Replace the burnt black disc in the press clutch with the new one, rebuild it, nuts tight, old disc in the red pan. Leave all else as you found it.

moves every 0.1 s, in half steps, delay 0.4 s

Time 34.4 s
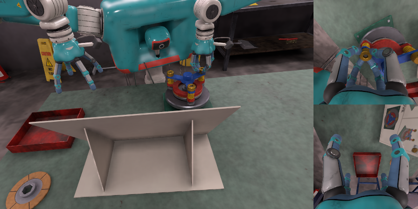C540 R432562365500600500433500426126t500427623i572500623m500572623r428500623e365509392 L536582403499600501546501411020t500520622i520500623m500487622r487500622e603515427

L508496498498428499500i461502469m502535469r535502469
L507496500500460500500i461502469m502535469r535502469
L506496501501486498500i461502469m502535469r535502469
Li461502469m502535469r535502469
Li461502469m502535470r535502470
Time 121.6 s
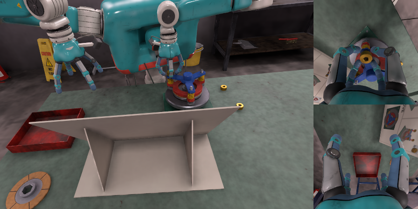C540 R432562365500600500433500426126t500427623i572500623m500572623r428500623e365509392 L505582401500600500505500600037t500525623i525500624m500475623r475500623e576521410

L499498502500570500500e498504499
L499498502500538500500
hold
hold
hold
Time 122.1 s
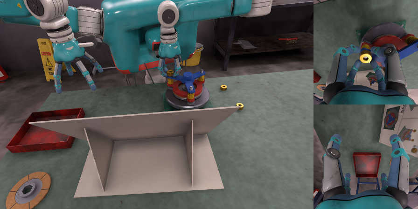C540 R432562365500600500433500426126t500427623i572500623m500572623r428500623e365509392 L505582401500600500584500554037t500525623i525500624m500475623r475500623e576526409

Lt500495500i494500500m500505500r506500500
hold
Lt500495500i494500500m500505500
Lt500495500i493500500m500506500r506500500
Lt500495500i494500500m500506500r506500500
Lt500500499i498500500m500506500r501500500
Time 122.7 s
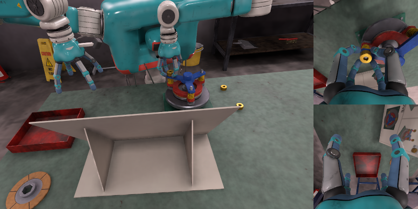C540 R432562365500600500433500426126t500427623i572500623m500572623r428500623e365510392 L505582401500600500589500545033t500523623i523500624m500477623r477500623e576526409

Lt500496498i493500496m500506497r507500497
Lt500492496i487500493m500511494r512500494
Lt500488495i483500491m500515491r517500491
hold
L499496502500482500500
L499496502500450500500
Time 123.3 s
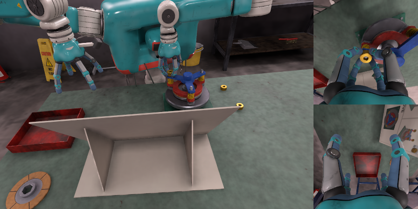C540 R432562365500600500433500426126t500427623i572500623m500572623r428500623e365510392 L505582401500600500589500545025t500520623i519500624m500482624r481500624e576526409

L499496502500422500500m500514493
L499496502498402499500
L499496502498392499500
L499496502500390500500
L499496502500388500500e498480503
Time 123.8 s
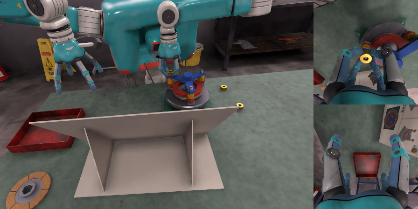C540 R432562365500600500433500426126t500427623i572500623m500572623r428500623e365510392 L505582401500600501580500560022t500518623i518500623m500483623r482500623e576525409

L499496502498388499500
L499496502498390499500
L499496502500388500500
L499496502500388500500
L499496502498388499500e497476505
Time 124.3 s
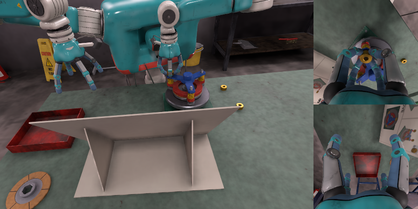C540 R432562365500600500433500426126t500427623i572500623m500572623r428500623e365510392 L505582401500600500494500600022t500518623i518500623m500482623r482500623e576522410

L499498502498388499500
L499498502500390500500
L499496502500390500500
L499496502499388497500e490474505
L499498502499388497500
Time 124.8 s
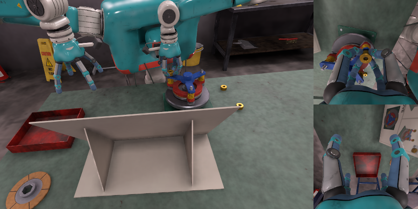C540 R432562365500600500433500426126t500427623i572500623m500572623r428500623e365509392 L505582401500600500410500544022t500518623i517500623m500482623r482500623e575516411

L499498502500388500500
L500496500500388500500e490472508
L500498500498388499500
L499498502498390499500
L500496500500388500500
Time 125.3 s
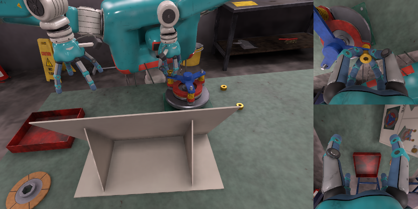C540 R432562365500600500433500426126t500427623i572500623m500572623r428500623e365509392 L505582401500600500417500444022t500518623i518500623m500482623r482500623e573510412

L500498500500388500500
L500498500499390497500
L500498500499390497500e480466514
L500498500500388500500
L500498500500398500500
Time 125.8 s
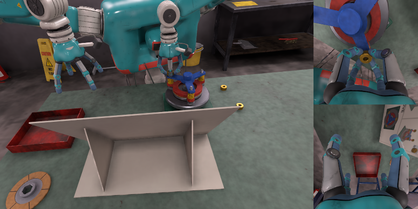C540 R432562365500600500433500426126t500427623i572500623m500572623r428500623e365509392 L505581401500600500507500400022t500518623i518500623m500482623r482500623e571503415

L501498498500418500500
L501498498498448499500
L500498500498478499500
L500498500500494500500
hold
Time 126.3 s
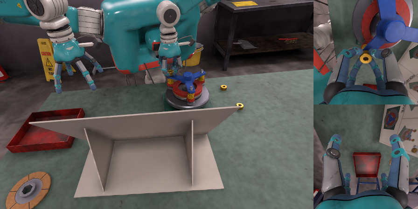C540 R432562365500600500433500426126t500427623i572500623m500572623r428500623e365510392 L505581401500600500589500454022t500518623i518500623m500482623r482500623e566495418

hold
L501498498500508500500t500495498i492500497m500508497r508500497
L501498498500518500500t500499500i499500500m500501500r501500500
L500498500500534500500t500502500i501500500m500499500r498500500
L500498500500552500500t500503500i502500500m500498500r497500500
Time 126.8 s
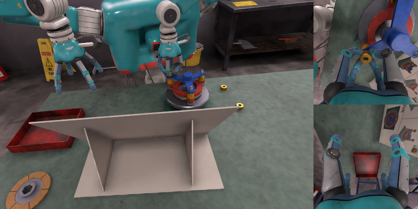C540 R432562365500600500433500426126t500427623i572500623m500572623r428500623e365510392 L505581401500600500597500477022t500518623i518500623m500482623r482500623e564493419

L500498500500578500500t500504499i503500499m500497499r496500499
L501498503500600500500t500505500i506500499m500494499r495500500
L501498503500610500500i506500499m500494499r495500500
L499498502502612501500i504500500m500496500
L497498501502612501500i501500500
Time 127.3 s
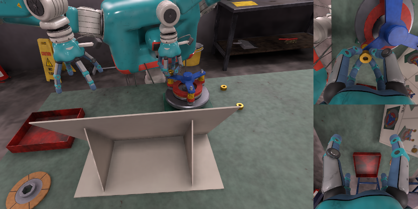C540 R432562365500600500433500426126t500427623i572500623m500572623r428500623e365510392 L505581401500600500589500454026t500520623i520500624m500480624r481500623e566495418

L499498502500612500500t500501500m500500501e511524490
L499498502500612500500
L498498503502612501500
L499498502502612501500
L499498502499612502500
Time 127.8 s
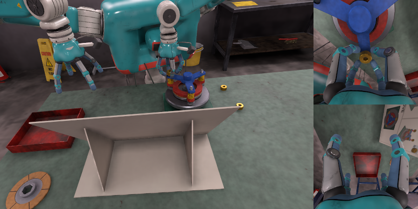C540 R432562365500600500433500426126t500427623i572500623m500572623r428500623e365510392 L505581401500600500508500400037t500525623i526500623m500474623r475500623e571504414

L499496502499612502500
L501496503500612500500e505518496
L499498502500612500500
L499498502502612501500
L499498502502612501500
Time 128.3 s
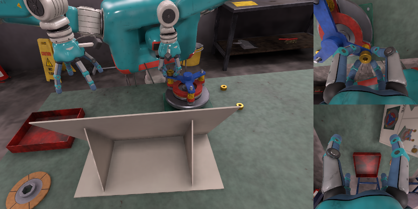C540 R432562365500600500433500426126t500427623i572500623m500572623r428500623e365509392 L505582401500600500417500444038t500525623i525500623m500474624r475500623e573511412

L500498500500612500500
L499498502500612500500e502514497
L499496502500612500500
L499498502502612501500
L499498502502612501500
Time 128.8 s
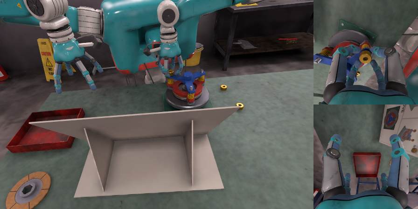C540 R432562365500600500433500426126t500427623i572500623m500572623r428500623e365509392 L505581401500600500411500545038t500525623i525500623m500474624r475500623e575517411

L500498500499612502500
L501498503499612502500
L499498502500612500500
L499498502500610500500e497508498
L499498502500592500500
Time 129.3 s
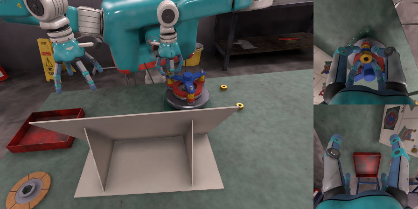C540 R432562365500600500433500426126t500427623i572500623m500572623r428500623e365509392 L505581401500600500495500600038t500525623i525500623m500474624r475500623e575522410

L499496502500568500500
L499496502500538500500
hold
hold
Lt500496500i496500500m500505500r504500500
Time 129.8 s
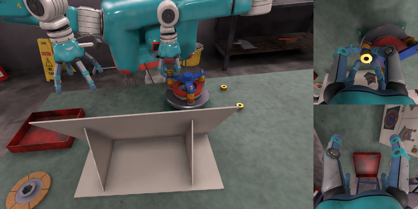C540 R432562365500600500433500426126t500427623i572500623m500572623r428500623e365509392 L505582401500600500581500558038t500525623i525500623m500474624r475500623e576525409

Lt500495500i495500500m500506500r505500500
Lt500495500i495500500m500506500r505500500
Lt500495500i495500500m500506500r505500500
Lt500497500i495500500m500506500r505500500
Lt500500499i495500500m500506500r501500500
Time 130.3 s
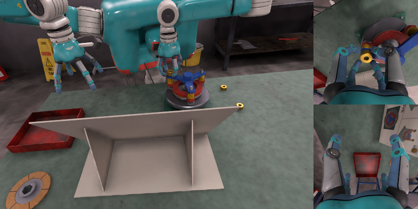C540 R432562365500600500433500426126t500427623i572500623m500572623r428500623e365509392 L505581401500600500590500544036t500525623i525500623m500475624r475500623e576526409

Lt500501499i495500500m500501499
Lt500495498i496500498m500506497r506500497
Lt500490497i491500495m500511494r512500495
Li490500494m500513494r513500494
L500498500500496500500r512500495
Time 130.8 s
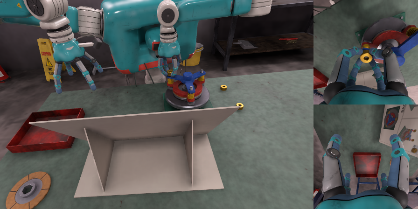C540 R432562365500600500433500426126t500427623i572500623m500572623r428500623e365509392 L505581401500600500590500544026t500521623i518500624m500482625r479500624e576526409

L500498500500468500500
L499498502500434500500
L499498502500410500500
L499498502500398500500
L499498502500392500500
L499498502501390498500e498478503
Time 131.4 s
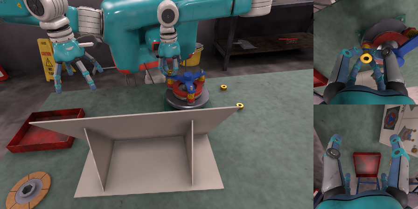C540 R432562365500600500433500426126t500427623i572500623m500572623r428500623e365509392 L505581401500600500585500553023t500519623i517500623m500483623r481500623e576526409

L499498502501390498500
L501498503498390499500t500490496i488500495m500514493r514500494
L500498504498390499500t500490495i487500494m500515492
L498498503498390499500t500489495i486500494m499517492r516500493
L498498503500390500500i486500493
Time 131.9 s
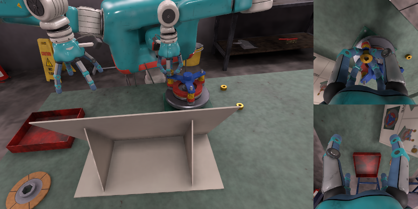C540 R432562365500600500433500426126t500427623i572500623m500572623r428500623e365509392 L505581401500600501507499600023t500519623i517500623m500483623r481500623e576522410

L498498503500390500500
L498498503500390500500
L498498503498390499500e494474506
L499498502498390499500
L497498501500390500500
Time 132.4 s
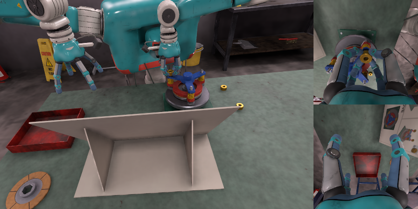C540 R432562365500600500433500426126t500427623i572500623m500572623r428500623e365509392 L505581401500600500417500557022t500518623i517500623m500483623r481500623e575517411

L497498501500390500500
L497498501498390499500
L497498501498390499500e488470509
L497498501500394500500
L498498499500410500500
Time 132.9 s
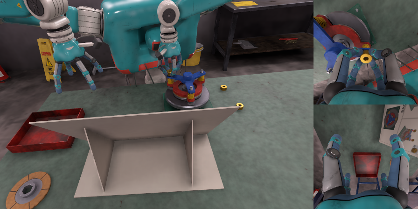C540 R432562365500600500433500426126t500427623i572500623m500572623r428500623e365509392 L505581401500600500409500458022t500518623i517500623m500483624r482500623e574511412

L498498499498432499500
L498498499498462499500
hold
hold
L498498499500508500500t500492497i489500495m500513494r511500495
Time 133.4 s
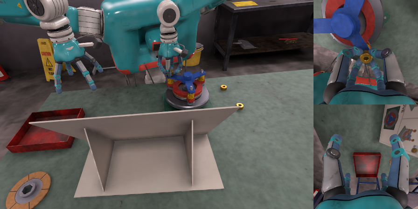C540 R432562365500600500433500426126t500427623i572500623m500572623r428500623e365510392 L505581401500600500484500401022t500518623i517500623m500483624r482500623e572505414

L498498499500518500500t500497499i496500498m500505498r504500498
L498498499500534500500t500501500i501500500m500499500r499500500
L498498499500550500500t500502500i502500500m500498500r498500500
L500498500500562500500t500503500i503500500m500497500r497500500
L499498502500568500500t500504500i504500500m500496500r496500500
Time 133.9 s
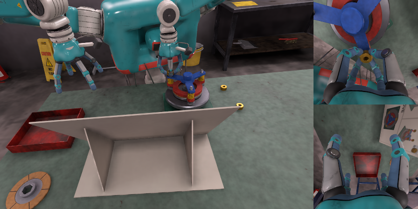C540 R432562365500600500433500426126t500427623i572500623m500572623r428500623e365510392 L505581401500600500499500400022t500518623i517500623m500483624r482500623e571504415

L499498502500560500500t500504500i505500500m500493499r495500500
L499498502500544500500m500495499
L500496500500524500500t500502500
Lm500499500
hold
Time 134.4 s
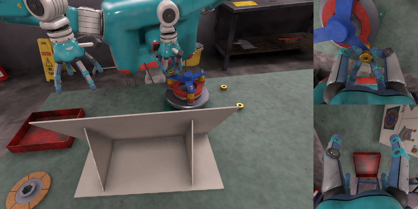C540 R432562365500600500433500426126t500427623i572500623m500572623r428500623e365510392 L505581401500600500453500412030t500522623i521500623m500479624r478500623e572507413

hold
Lt500494500i495500500m500505500r505500500
hold
L499498502t500494500i495500500m500505500r505500500
Lt500494500i495500500m500505500r505500500
Lt500494500i495500500m500505500r505500500
